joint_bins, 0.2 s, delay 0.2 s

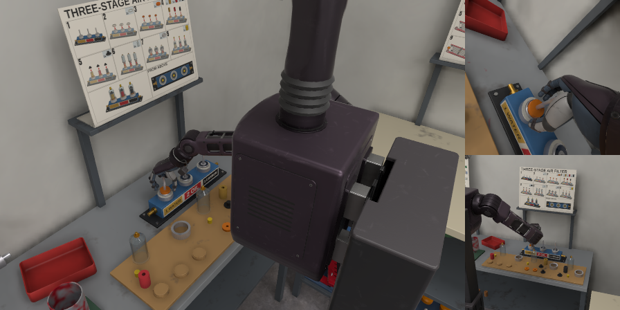R joints 30 39 -40 73 51 -43 -4, 552 -240 91, 0 0 -100, 94 35 0, 44, tips 12 11 104, 20 68 106, 6 68 106, -9 34 55, -18 33 50. Torso joints 851. Base. Camera -91 410 852, 42 -70 -58, -85 -53 2

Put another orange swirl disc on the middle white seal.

132 137 132 149 128 111 140 140 128 128 128 128 128 128 128 128 128 128 128 128 128 128 128 128 128 128 128
